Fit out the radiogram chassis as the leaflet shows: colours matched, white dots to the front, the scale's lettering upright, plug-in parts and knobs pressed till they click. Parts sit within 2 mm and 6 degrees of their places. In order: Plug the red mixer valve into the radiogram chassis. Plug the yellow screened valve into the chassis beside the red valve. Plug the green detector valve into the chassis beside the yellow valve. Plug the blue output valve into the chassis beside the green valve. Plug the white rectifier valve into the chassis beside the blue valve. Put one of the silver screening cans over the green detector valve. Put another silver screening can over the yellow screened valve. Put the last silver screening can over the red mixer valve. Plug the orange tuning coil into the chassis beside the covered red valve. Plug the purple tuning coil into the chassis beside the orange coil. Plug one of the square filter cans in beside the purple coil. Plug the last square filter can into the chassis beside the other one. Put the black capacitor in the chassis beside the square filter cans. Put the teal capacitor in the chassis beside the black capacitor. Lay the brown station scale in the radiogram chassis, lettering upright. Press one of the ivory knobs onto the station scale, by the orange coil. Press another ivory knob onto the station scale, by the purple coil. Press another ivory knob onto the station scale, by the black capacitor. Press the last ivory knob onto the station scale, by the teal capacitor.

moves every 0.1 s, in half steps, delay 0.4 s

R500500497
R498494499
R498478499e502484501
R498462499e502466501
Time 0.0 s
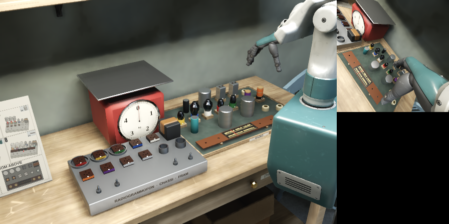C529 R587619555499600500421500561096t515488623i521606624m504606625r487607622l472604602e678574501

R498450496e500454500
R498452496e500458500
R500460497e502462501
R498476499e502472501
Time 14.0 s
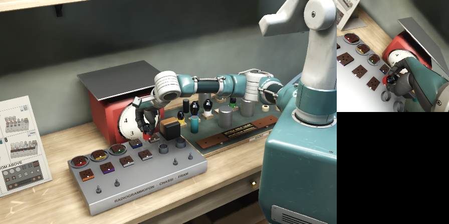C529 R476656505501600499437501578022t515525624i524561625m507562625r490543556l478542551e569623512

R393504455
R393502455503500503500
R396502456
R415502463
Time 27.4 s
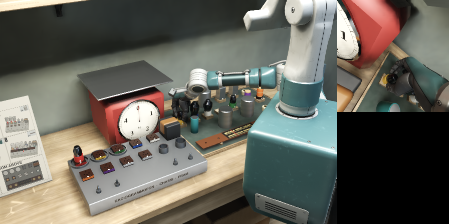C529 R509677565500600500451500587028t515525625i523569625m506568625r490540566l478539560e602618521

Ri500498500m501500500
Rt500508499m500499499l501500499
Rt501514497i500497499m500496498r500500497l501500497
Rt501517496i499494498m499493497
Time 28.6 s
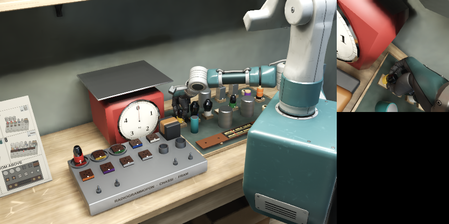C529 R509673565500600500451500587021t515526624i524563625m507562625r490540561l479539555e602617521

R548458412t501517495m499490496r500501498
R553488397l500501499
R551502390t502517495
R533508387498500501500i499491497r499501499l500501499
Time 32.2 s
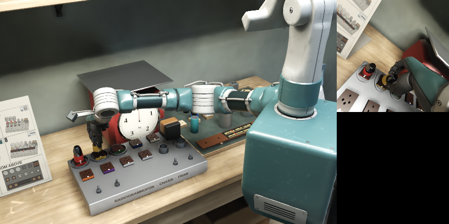C529 R436663501500600500452500587021t516527624i524563625m506561625r490542556l478541551e529626501

hold
hold
R502510499
R502500499
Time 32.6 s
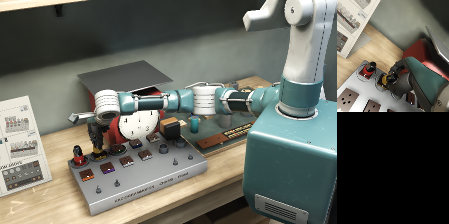C529 R436665500499600500452499588021t516527624i524563625m506561625r490542556l478541551e529627501

R503492497t500516496r500501500
R503484497
R502482494
hold
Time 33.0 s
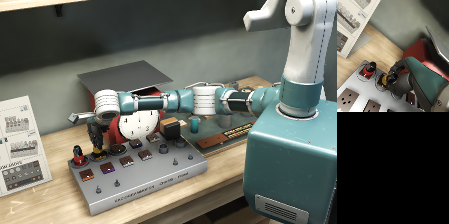C529 R436665501499600500452500587021t516527624i524563625m506561625r490542556l478541551e529627501

hold
hold
hold
hold
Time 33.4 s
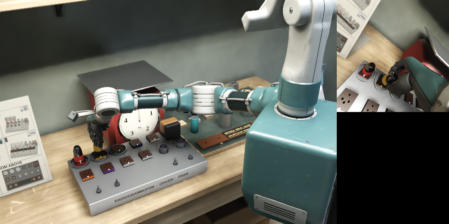C529 R437663500500600500452500588021t515527624i524563625m506561625r490543556l478541551e529627501

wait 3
R501508498
R502518499
R502522499
R501518498
R501516496
hold
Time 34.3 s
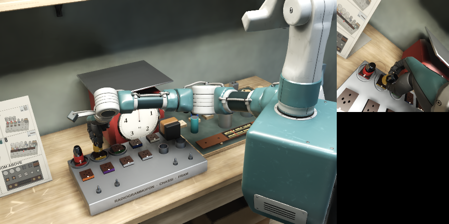C529 R436664500500600500452500587021t515527624i524563625m506561625r490543556l478541551e529627501

hold
hold
R501514496t502523493i497488496m500488494
R501520496t503524493i497487496m500487494
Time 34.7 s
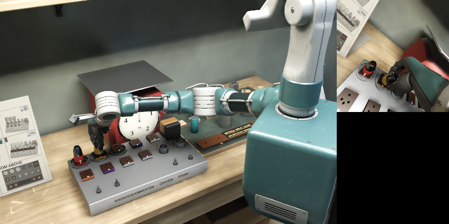C529 R437666501499600500452500588021t515527624i524563625m506561625r490543556l478541551e530628501

R501526496t503525492
R501530496
R501536496t502526492i499489497m500488495
R501538496
R503532497
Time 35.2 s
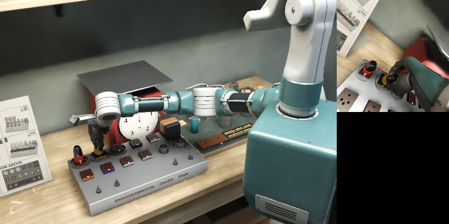C529 R437667501499600500452499588020t516527624i523563625m506561625r490543556l478541551e530629500

hold
R501520498e501498502
R501512498
R501510498
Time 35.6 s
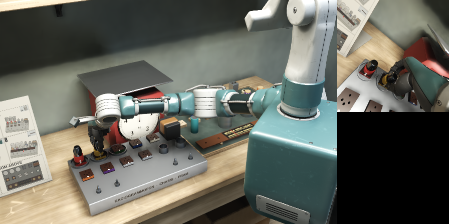C529 R436668501498600500452499588020t516526624i524563625m506561625r490543556l478541551e530629500

hold
R503510497
hold
hold
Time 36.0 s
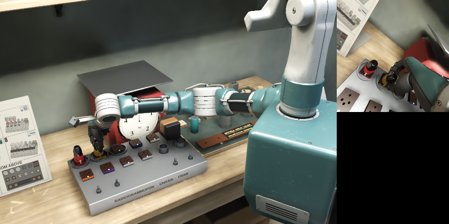C529 R436668501499600500452500588020t516526624i524563625m506561625r490543556l478541551e529628500

R501502496
R501494498
R501492498
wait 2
R501498496
R501504496t501519494i498491497m499490495
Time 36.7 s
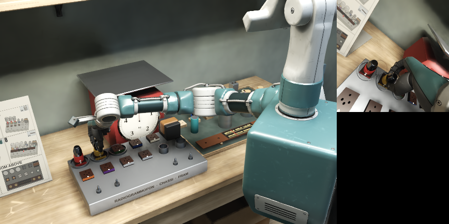C529 R436668501500600500452500588020t516527624i524563625m506561625r490543556l478541551e529628501

Rt500507499i499497499m500497499
R501504498t500499500i500501500m500501500
Rt500499500i500501500
Rt500498500i500502500m500503500
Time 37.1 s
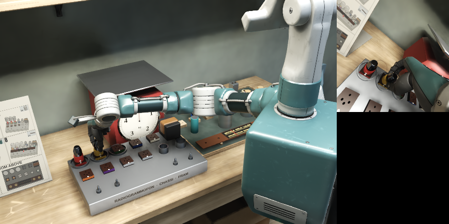C529 R436668501500600500452500588020t516527624i525563625m507561626r490543556l478541551e530628501

Rt500498500i500502500m500503500
Rt500495500i500506500m500508500r500499501l500499501
Rt500492500i500508500m500510500r500500503l501498503
Rt500492500r500499504l501498505
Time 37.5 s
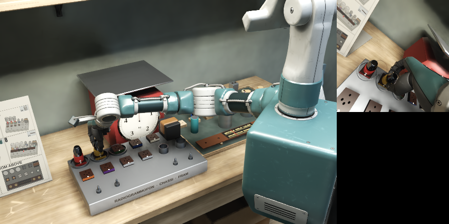C529 R436668501500600500452500588023t516525624i525565626m506562626r490543556l478541551e530628501

Rt500498500i499503500r500497505
Rt500502500r500497504
Rr500498504l500500502
R501494496r500500502
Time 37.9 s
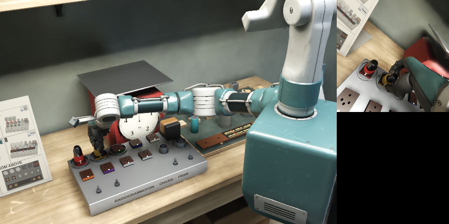C529 R436668501500600500452500588035t516520625i524570626m506570626r490542557l478540552e530628501

R501468496t499501500r500500502l500500502
R504440495t499499500i500502500m500502500r500500502
R521426485500504500500l501500502
R547434474500510500500r500501501
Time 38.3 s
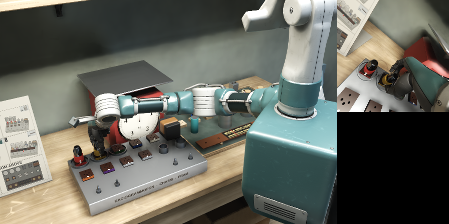C529 R436668501500600500452500588040t516519625i524574626m506574626r490539563l479539556e530628501

R574458467500514500500e530496525
R596486470500516500500e545506532
R606502495501518498500e560516536
R607504525501520498500e572514540
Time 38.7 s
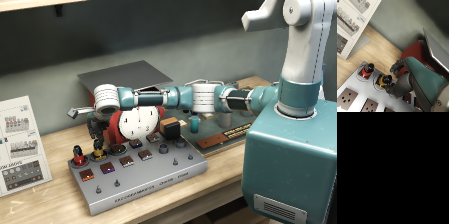C529 R438659500500600500452500588041t515519624i524575626m506575626r490539565l478539558e530625502

R603504547499522498500e580508542
R603502553499522498500e586480548
R603502553499520498500e594460550
R604500551500518500500e600460544
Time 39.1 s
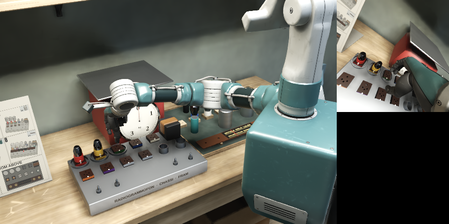C529 R455654495499600501462499592042t515518625i524575626m506576626r490540566l479539559e538626508

R602504550498518499500
R601502552499520498500
R601502552499520498500
R601500552501520498500
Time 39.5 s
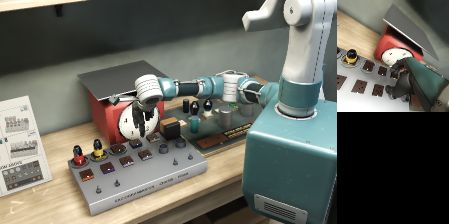C529 R476654506499600500476499597042t515518625i524575626m506576626r490540566l479539559e556623517

R602500550501518498500
R601500552500518500500
R601502552500520500500
R601502552501520498500
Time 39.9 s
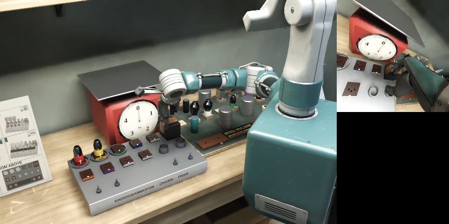C529 R497655517500600500489500599042t515518625i524575626m506576626r490540566l479539559e576619523

R600500552501518498500
R600500552500518500500
R595500559500520500500
R588500569500520500500
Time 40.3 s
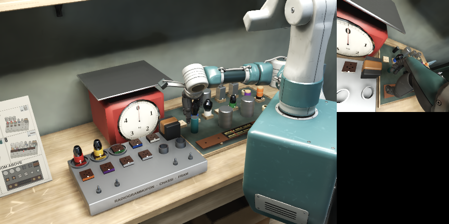C529 R518655528499600500503500600042t515518625i524575626m506576626r490540566l479539559e598614522

R572500583501520498500
R558500594501518498500
R550500602501518498500
R549500604502520501500
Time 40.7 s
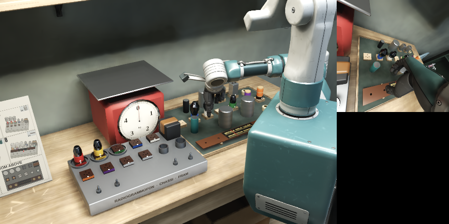C529 R538656540500600500516500599042t515518625i524575626m506576626r490540566l479539559e617604517

R550500602502520501500
R550500602502518499500
R548500601502518499500
R548502601502520499500
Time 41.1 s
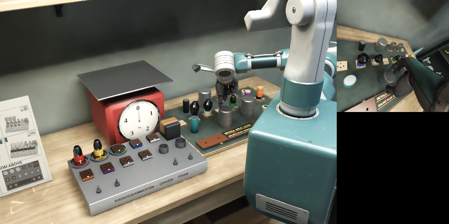C529 R551656559500600499529501596042t515518625i524575626m506576626r490540566l479539559e624599514

R545508596502518501500
R541516587502516501500
R526532553502510499500
R511542520
